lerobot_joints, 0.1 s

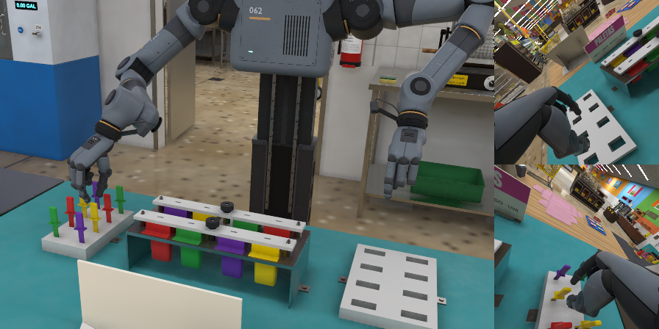R joints 10 49 -30 104 12 -71 71, 567 -338 128, 0 0 -100, 86 -50 0, 9, tips 17 29 123, 25 64 125, 6 44 75, -13 40 67. L joints 25 105 -66 131 20 -28 81, 462 337 197, 1 0 -100, -100 8 -1, 26, tips 17 -17 123, 26 -76 125, 6 -43 74, -13 -40 67. Torso joints 842. Base. Camera 1538 260 622, -91 -22 -35, -25 97 4
{"right_j1.pos": 10.0, "right_j2.pos": 48.7, "right_j3.pos": -30.4, "right_j4.pos": 104.0, "right_j5.pos": 11.8, "right_j6.pos": -71.2, "right_j7.pos": 70.8, "right_grip.pos": 9, "right_thumb_x.pos": 16.7, "right_thumb_y.pos": 28.6, "right_thumb_z.pos": 123.4, "right_index_x.pos": 25.1, "right_index_y.pos": 64.2, "right_index_z.pos": 125.0, "right_middle_x.pos": 5.6, "right_middle_y.pos": 43.5, "right_middle_z.pos": 74.7, "right_ring_x.pos": -13.1, "right_ring_y.pos": 40.3, "right_ring_z.pos": 66.6, "left_j1.pos": 24.6, "left_j2.pos": 105.0, "left_j3.pos": -65.9, "left_j4.pos": 131.3, "left_j5.pos": 20.3, "left_j6.pos": -28.5, "left_j7.pos": 80.8, "left_grip.pos": 28, "left_thumb_x.pos": 17.3, "left_thumb_y.pos": -16.7, "left_thumb_z.pos": 123.2, "left_index_x.pos": 26.2, "left_index_y.pos": -75.9, "left_index_z.pos": 124.6, "left_middle_x.pos": 5.6, "left_middle_y.pos": -43.4, "left_middle_z.pos": 74.4, "left_ring_x.pos": -13.1, "left_ring_y.pos": -40.3, "left_ring_z.pos": 66.5, "t1.pos": 841.8, "forward.pos": 0.0, "left.pos": 0.0, "turn_left.pos": 0.0}

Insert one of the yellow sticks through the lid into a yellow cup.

{"right_j1.pos": 10.7, "right_j2.pos": 47.8, "right_j3.pos": -31.2, "right_j4.pos": 101.9, "right_j5.pos": 11.3, "right_j6.pos": -69.8, "right_j7.pos": 70.5, "right_grip.pos": 9, "right_thumb_x.pos": 16.8, "right_thumb_y.pos": 28.4, "right_thumb_z.pos": 123.4, "right_index_x.pos": 25.5, "right_index_y.pos": 64.4, "right_index_z.pos": 124.5, "right_middle_x.pos": 5.6, "right_middle_y.pos": 43.5, "right_middle_z.pos": 74.8, "right_ring_x.pos": -13.1, "right_ring_y.pos": 40.3, "right_ring_z.pos": 66.7, "left_j1.pos": 24.6, "left_j2.pos": 104.9, "left_j3.pos": -65.9, "left_j4.pos": 131.2, "left_j5.pos": 20.4, "left_j6.pos": -28.5, "left_j7.pos": 80.7, "left_grip.pos": 28, "left_thumb_x.pos": 17.4, "left_thumb_y.pos": -17.1, "left_thumb_z.pos": 123.2, "left_index_x.pos": 25.6, "left_index_y.pos": -76.1, "left_index_z.pos": 124.6, "left_middle_x.pos": 5.6, "left_middle_y.pos": -43.6, "left_middle_z.pos": 73.9, "left_ring_x.pos": -13.1, "left_ring_y.pos": -40.3, "left_ring_z.pos": 66.6, "t1.pos": 841.8, "forward.pos": 0.0, "left.pos": 0.0, "turn_left.pos": 0.0}
